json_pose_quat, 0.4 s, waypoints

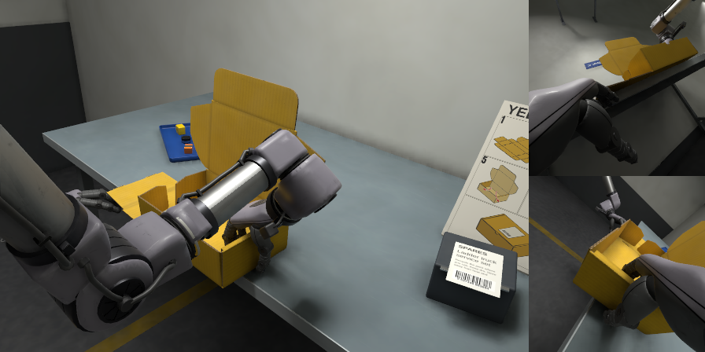R 474 -116 816, 1 4 -100, -5 100 4, 46, tips 16 16 124, 23 77 125, 5 77 125, -14 78 121, -35 78 110. L 384 273 736, 63 -51 -59, -54 25 -80, 92, tips 15 7 124, 25 -100 126, 5 -101 126, -16 -101 122, -39 -98 106. Base. Camera 32 -557 1317, 65 60 -47, 69 -72 4
{"right": {"position": [0.474, -0.116, 0.816], "rotation": [0.006, -0.027, 0.999, 0.021], "gripper": 0.046, "thumb": [0.016, 0.016, 0.124], "index": [0.023, 0.077, 0.125], "middle": [0.005, 0.077, 0.125], "ring": [-0.014, 0.078, 0.121], "little": [-0.035, 0.078, 0.110]}, "left": {"position": [0.384, 0.273, 0.736], "rotation": [0.163, -0.441, 0.774, -0.424], "gripper": 0.092, "thumb": [0.015, 0.007, 0.124], "index": [0.025, -0.100, 0.126], "middle": [0.005, -0.101, 0.126], "ring": [-0.016, -0.101, 0.122], "little": [-0.039, -0.098, 0.106]}, "base": [0.000, 0.000, 0.000]}

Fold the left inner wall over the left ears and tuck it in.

{"right": {"position": [0.471, -0.118, 0.802], "rotation": [0.007, -0.023, 1.000, 0.006], "gripper": 0.047, "thumb": [0.015, 0.015, 0.124], "index": [0.023, 0.078, 0.126], "middle": [0.005, 0.078, 0.125], "ring": [-0.013, 0.078, 0.121]}, "left": {"position": [0.384, 0.273, 0.796], "rotation": [0.160, -0.437, 0.777, -0.424], "gripper": 0.048, "thumb": [0.016, -0.031, 0.124], "index": [0.024, -0.081, 0.127], "middle": [0.005, -0.090, 0.126], "ring": [-0.016, -0.096, 0.122], "little": [-0.039, -0.095, 0.107]}}
